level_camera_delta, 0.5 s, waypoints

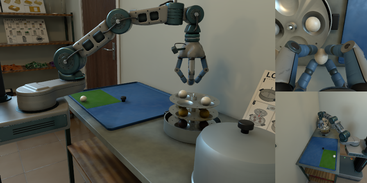R 228 228 931, 4 100 1, 19 -1 98, 30, tips 0 -24 157, 24 0 157, 0 25 157, -25 0 156. Base. Camera 1243, 0 29 96, 100 -1 0

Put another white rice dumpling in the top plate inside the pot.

R538498440500500499486t500504498i495500497m500496498r503500498 B500500500
